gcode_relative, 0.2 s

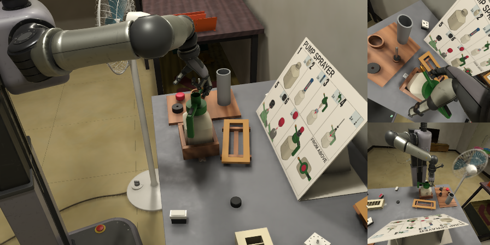R 465 -66 192, -41 19 -89, 81 -37 -45, 81, tips 12 -8 104, 20 88 104, 5 87 105, -8 34 55. Base. Camera 131 -1023 796, 24 77 -59, 93 -35 -8

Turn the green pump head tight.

G91 G1 X2.5 Y-27.7 Z-7.8 A-2.5 B-5.4 C0.0 S80.6
